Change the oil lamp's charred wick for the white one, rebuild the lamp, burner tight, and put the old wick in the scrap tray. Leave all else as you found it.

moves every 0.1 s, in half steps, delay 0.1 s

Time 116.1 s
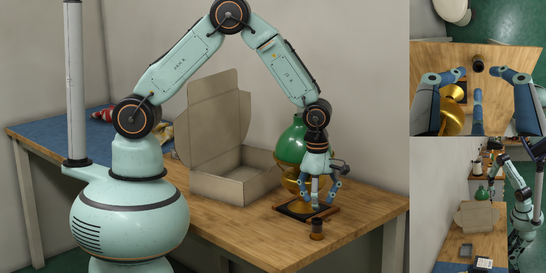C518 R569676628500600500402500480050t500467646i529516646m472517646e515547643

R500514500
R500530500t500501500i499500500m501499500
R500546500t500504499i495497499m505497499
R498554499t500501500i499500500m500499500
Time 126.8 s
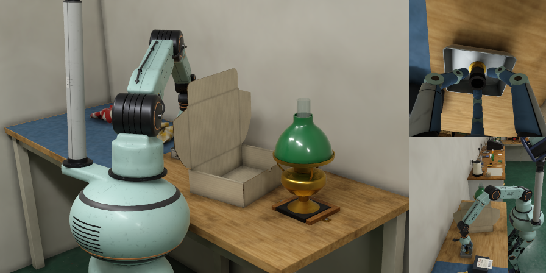C518 R477691804500600500539500408040t500472646i525514646m476514646e466579733

R500416497
R499404492
R497408480500500500500
R494412464
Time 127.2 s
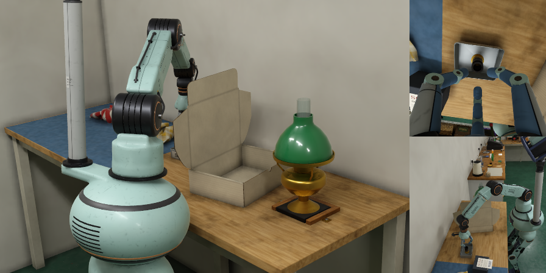C518 R477674803500600500539500408040t500472646i525514646m476514646e465568728

R491422447
R488434437
R488444435
R491458447
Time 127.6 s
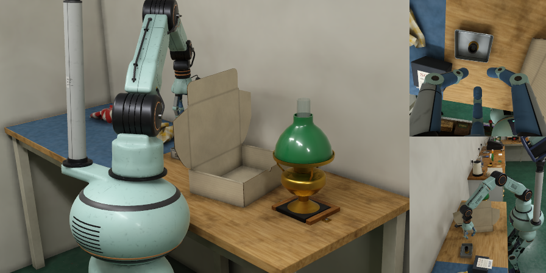C518 R475656793500600501539501408040t500472646i525514646m476514646e463552717

R494474464
R497488483
hold
hold
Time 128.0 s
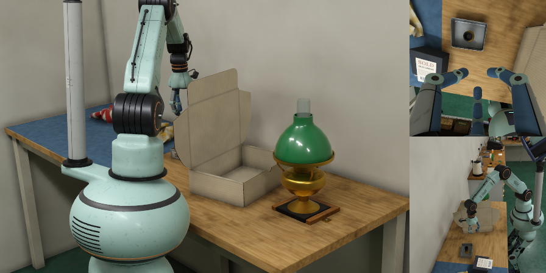C518 R473650784500600501539501408040t500472646i525514646m476514646e462544709

hold
hold
hold
hold
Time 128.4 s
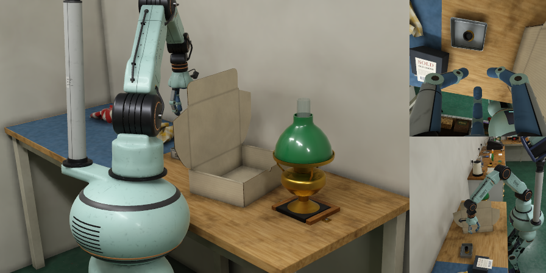C518 R473650784500600500539500408040t500472646i525514646m476514646e462544710

hold
hold
hold
hold
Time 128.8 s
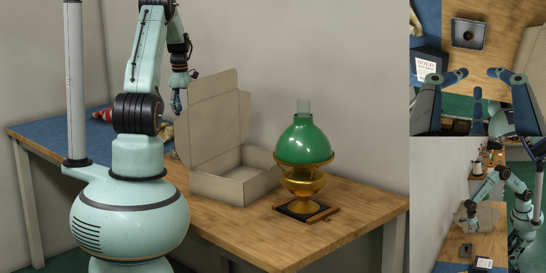C518 R473650785500600500539500408040t500472646i525514646m476514646e462544710

hold
hold
hold
hold
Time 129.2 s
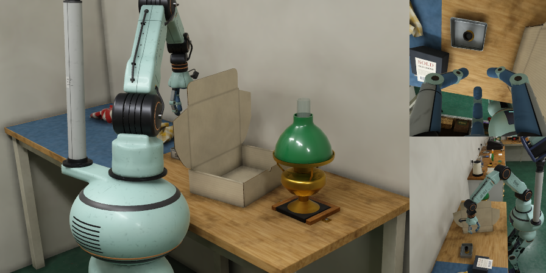C518 R473650785500600500539500408040t500472646i525514646m476514646e462544710

done
